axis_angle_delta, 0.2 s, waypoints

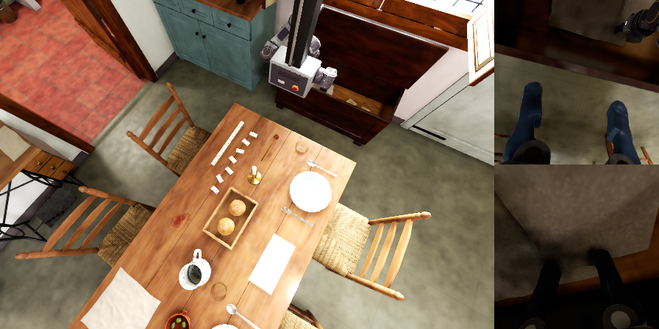R 343 -199 244, -24 1 -97, 0 -100 0, 37. L 251 -44 596, 0 0 -100, 0 -100 0, 72. Base. Camera -1061 -342 1927, 27 21 -94, 52 -85 -5

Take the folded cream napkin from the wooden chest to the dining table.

right position: 0.0 0.0 -0.8; rotation: 0.08 -1.00 -0.04 0.1
base: 0.0 0.0 0.0
